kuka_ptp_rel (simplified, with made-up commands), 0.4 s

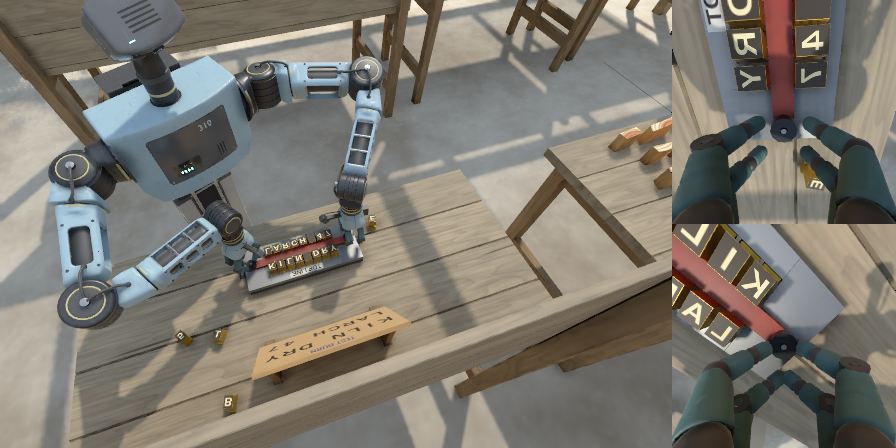R joints 70 32 -97 130 -114 88 -9, 281 -54 916, 0 0 -100, 32 -95 0, 22, tips 18 -18 130, 19 20 130, -19 5 130, -19 -5 130. L joints 93 57 -114 113 -97 70 -151, 427 233 920, 1 0 -100, -89 46 -1, 38, tips 18 27 131, 19 -27 131, -19 -26 131, -19 26 131. Torso joints 761. Base. Camera 797 -151 1791, -41 36 -84, 68 74 -1

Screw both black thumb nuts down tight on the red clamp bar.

R: GRIP(6.6)
R: SET_index({index_x -1.0, index_y 0.0, index_z 0.0})
L: PTP_REL {A1 -0.91, A2 -0.43, A3 1.34, A4 0.70, A5 -0.53, A6 0.92, A7 22.70}
L: GRIP(37.4)
